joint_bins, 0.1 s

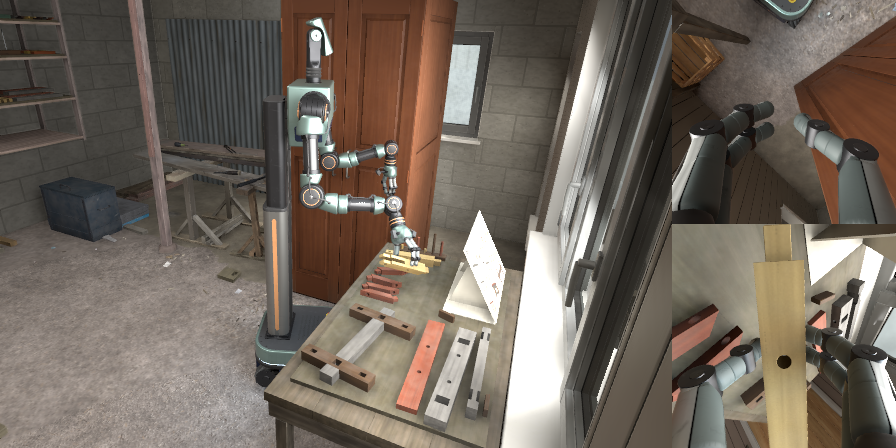R joints -4 14 94 -26 -75 51, 460 -461 133, 27 -61 -74, 62 -48 62, 32, tips 0 -25 145, 12 24 146, -12 24 146. L joints 2 1 107 1 -109 -60, 422 244 170, 0 0 -100, -49 87 0, 19, tips 0 18 146, 12 -18 147, -12 -17 147. Torso joints 879. Base. Camera 235 -1906 915, -3 92 -40, 100 5 3

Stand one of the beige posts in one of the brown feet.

122 132 130 124 134 121 36 128 128 128 128 128 128 128 128 128 128 128 128 128 128 128 36 128 128 128 128 128 128 128 128 128 128 128 128 128
